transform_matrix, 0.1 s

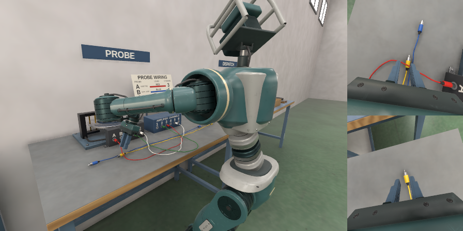R 480 -507 61, -1 -43 -90, -100 1 1, 26. L 473 296 63, -1 41 -91, 100 4 1, 26. Base. Camera -268 647 436, 70 -67 -26, -69 -73 1
right matrix: -0.005 -1.000 -0.009 0.480 -0.903 0.008 -0.430 -0.507 0.430 0.006 -0.903 0.061; gripper: 0.026
left matrix: -0.045 0.999 -0.008 0.473 0.912 0.044 0.409 0.296 0.409 0.011 -0.913 0.063; gripper: 0.026
base: 0.000 0.000 0.000

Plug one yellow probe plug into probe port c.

right matrix: -0.004 -1.000 -0.008 0.480 -0.903 0.007 -0.430 -0.507 0.430 0.006 -0.903 0.060
left matrix: -0.044 0.999 -0.008 0.474 0.912 0.043 0.408 0.295 0.408 0.011 -0.913 0.062; gripper: 0.023
